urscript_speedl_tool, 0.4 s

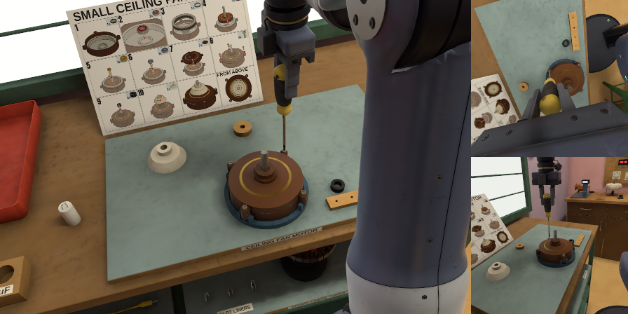R 55 433 568, 0 100 0, 31 0 -95, 33. Base. Camera 674, -6 73 68, 100 8 0

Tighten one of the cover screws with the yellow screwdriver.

speedl(in_tool([-0.005, -0.005, -0.001, 0.01, 0.01, -2.21]), a=5)
rq_move(199)
set_base([0.000, 0.000, 0.000])
